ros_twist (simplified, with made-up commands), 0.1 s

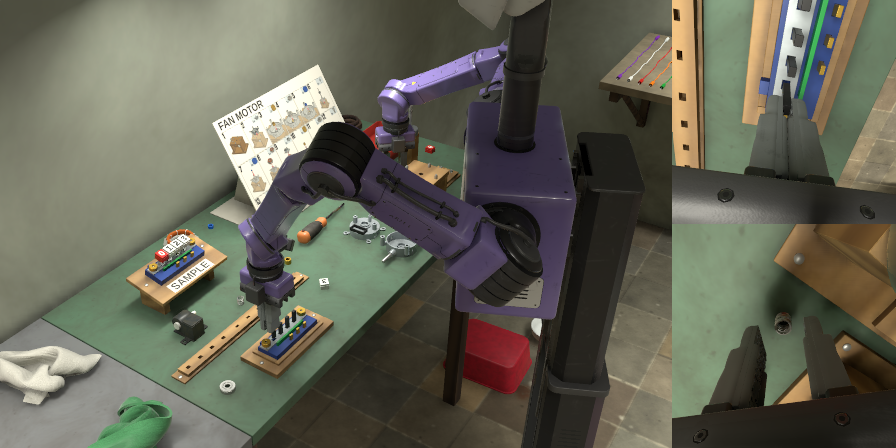R 299 -602 862, 0 0 -100, -95 -33 0, 32. L 477 83 898, 0 0 -100, -90 43 0, 5. Base. Camera 159 1236 1916, 13 -82 -55, -99 -15 -1

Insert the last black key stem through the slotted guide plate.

right_twist: {linear: {x: 0.000, y: 0.000, z: 0.000}, angular: {x: 0.00, y: 0.00, z: 0.00}}
right_gripper: {position: 0.032}
left_twist: {linear: {x: 0.000, y: -0.005, z: -0.031}, angular: {x: 0.00, y: 0.00, z: 0.00}}
left_gripper: {position: 0.000}
cmd_vel: {linear: {x: 0.000, y: 0.000}, angular: {z: 0.00}}
